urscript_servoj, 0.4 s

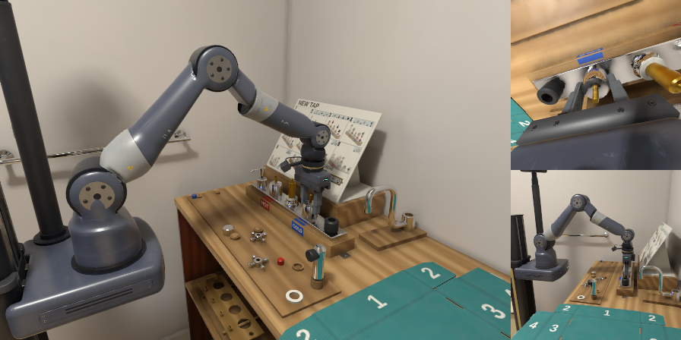R joints 5 53 64 0 63 -6, 617 -53 82, 0 0 -100, -1 100 0, 46. Torso joints 550. Base. Camera 51 -730 510, 46 82 -34, 87 -49 -1
servoj([0.0952, 0.9290, 1.1193, -0.0012, 1.0937, -0.1052])
rq_move(148)
set_torso([0.550])
set_base([0.000, 0.000, 0.0000])

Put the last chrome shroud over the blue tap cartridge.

servoj([0.0950, 0.9296, 1.1206, -0.0017, 1.0929, -0.0962])
rq_move(125)
set_base([0.000, 0.000, 0.0001])
